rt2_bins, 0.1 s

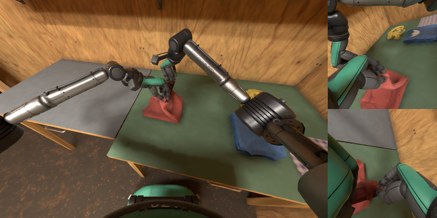R 615 -33 949, -5 -23 -97, 82 54 -17, 0, tips 15 32 124, 22 48 125, 3 46 125, -13 47 122, -28 48 109. L 483 2 947, -7 -31 -95, -54 81 -22, 3, tips 14 -48 123, 21 -64 126, 4 -69 124, -12 -62 122, -28 -64 109. Base. Head 0 43. Camera 135 0 1293, 64 0 -77, 0 -100 0

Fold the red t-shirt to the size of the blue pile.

0 130 136 123 126 128 128 255 128 128 128 128 128 128 128 128 128 128 128 128 128 128 128 130 136 123 126 129 128 255 128 128 128 128 128 128 128 128 128 128 128 128 128 128 128 128 128 128 128 128
